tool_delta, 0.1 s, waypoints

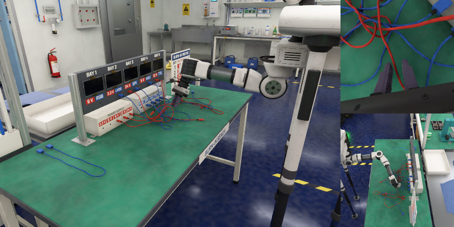R 20 556 1427, -42 87 -26, -55 -2 83, 20. Base. Camera 587, 0 39 92, 100 1 0

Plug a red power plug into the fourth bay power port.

R500500499500500500480 B500500500
